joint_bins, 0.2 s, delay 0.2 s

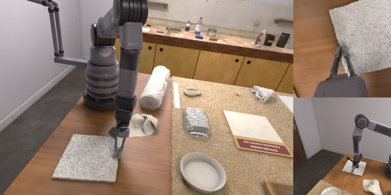R joints -30 60 122 34 -19 -11, 357 166 21, 29 -4 -96, 11 -99 8, 3. Camera 840 266 567, -86 -4 -52, -11 99 11

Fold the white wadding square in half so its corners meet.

130 125 131 119 128 135 0
